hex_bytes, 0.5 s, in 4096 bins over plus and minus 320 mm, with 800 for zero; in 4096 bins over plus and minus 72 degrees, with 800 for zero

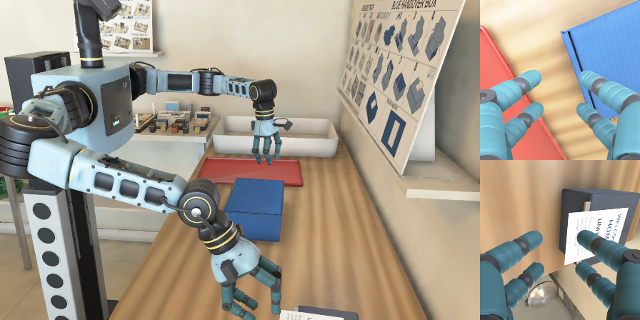R 43 482 560, 49 87 -9, 86 -50 -10, 32, tips 18 -24 131, 19 24 131, -19 24 131, -19 -25 131. L 95 441 1211, 10 99 -2, -50 4 -86, 34, tips 19 25 131, 19 -25 131, -19 -25 131, -19 25 131. Base. Camera 592, 0 35 94, 100 -1 0

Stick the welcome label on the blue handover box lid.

80180580780280880EB6A8008008008008008008008008008008008007FE7FD7FC800800800B11800800800800800800800800800800800800800800800
